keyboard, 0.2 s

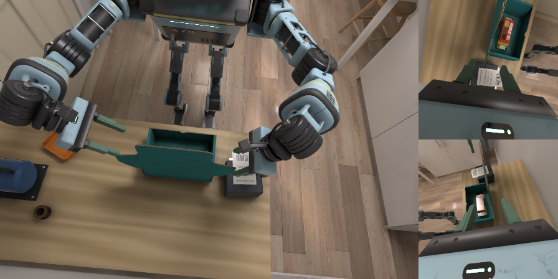R -183 594 247, 78 62 -10, -10 -4 -99, 55. L 128 653 219, -45 89 2, 7 1 100, 55. Base. Camera 888, 7 92 40, 100 -8 0

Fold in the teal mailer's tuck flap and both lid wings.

R> d7 r5 s6 i1 l2 L> d4 f5 s6 e1
